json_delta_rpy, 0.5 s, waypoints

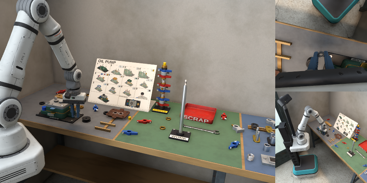R 429 145 866, 0 0 -100, -74 67 0, 16. Base. Camera -112 -967 1459, 62 70 -35, 76 -65 3

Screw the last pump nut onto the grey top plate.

{"arm": {"position": {"x": -11.3, "y": 56.4, "z": 42.7}, "rotation": {"roll": 0.0, "pitch": -0.1, "yaw": 54.4}, "grip": 0.00}}
